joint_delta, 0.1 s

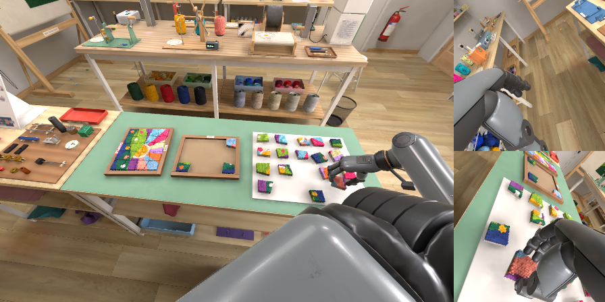R joints -51 36 50 111 95 -80 -70, 172 -572 68, -1 0 -100, 84 55 -1, 39, tips 16 18 123, 26 75 125, 6 73 124, -13 41 58. L joints -13 107 14 123 68 -89 102, 483 477 309, 0 1 -100, -39 -92 -1, 96, tips 17 13 122, 29 -106 123, 6 -107 125, -18 -107 121. Torso joints 682. Base. Head -31 50. Camera 115 -40 632, 54 -33 -77, -52 -85 0

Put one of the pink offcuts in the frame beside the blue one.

R511475448594411587667485t501510498i499493499m500496499r500501499 L500501500500501501500500r500500500 B500500500
